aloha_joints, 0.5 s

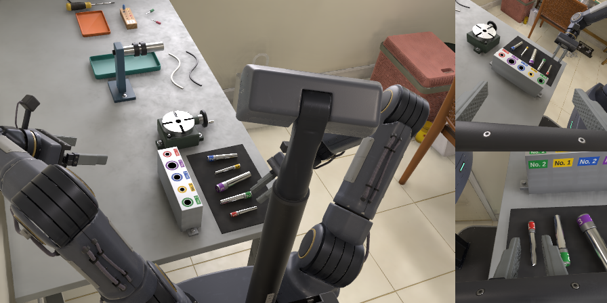R joints 30 35 8 110 27 58 42, 382 -176 71, -10 79 -61, 99 13 0, 27. L joints 20 -2 -11 102 40 85 88, 381 261 332, 29 -81 -52, -84 -47 27, 110. Torso joints 484. Camera -427 268 1120, 66 -27 -70, -30 -95 9
[0.343, -0.031, -0.189, 1.780, 0.699, 1.479, 1.537, 1.00, 0.518, 0.609, 0.134, 1.911, 0.469, 1.013, 0.733, 0.25, 0.484]

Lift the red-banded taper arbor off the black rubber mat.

[0.342, -0.030, -0.189, 1.779, 0.699, 1.479, 1.537, 1.00, 0.521, 0.616, 0.132, 1.914, 0.472, 1.004, 0.730, 0.25, 0.484]
